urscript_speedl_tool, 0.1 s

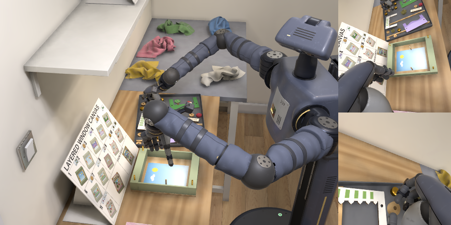R -101 1103 1582, 0 100 0, -81 0 58, 9, tips 17 29 106, 18 62 108, 6 44 67, -10 41 59, -21 40 54. L -28 853 956, 19 97 -18, 31 -23 -92, 96, tips 15 12 123, 21 -106 124, 4 -106 125, -13 -107 122, -28 -104 102. Base. Camera 1165, -1 59 81, 100 2 0

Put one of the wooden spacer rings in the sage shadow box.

speedl(in_tool([0.208, -0.184, -0.003, -0.05, 0.03, -0.29]), a=5) # right
rq_move(240) # right
set_thumb([0.000, 0.000, 0.000]) # right
set_index([0.000, 0.000, 0.000]) # right
set_middle([0.000, 0.000, 0.000]) # right
set_ring([0.000, 0.000, 0.000]) # right
set_little([0.000, 0.000, 0.000]) # right
speedl(in_tool([0.000, 0.000, 0.000, 0.00, 0.00, 0.00]), a=5) # left
rq_move(0) # left
set_thumb([0.000, 0.000, 0.000]) # left
set_index([0.000, 0.000, 0.000]) # left
set_middle([0.000, 0.000, 0.000]) # left
set_ring([0.000, 0.000, 0.000]) # left
set_little([0.000, 0.000, 0.000]) # left
set_base([0.000, 0.000, 0.00])
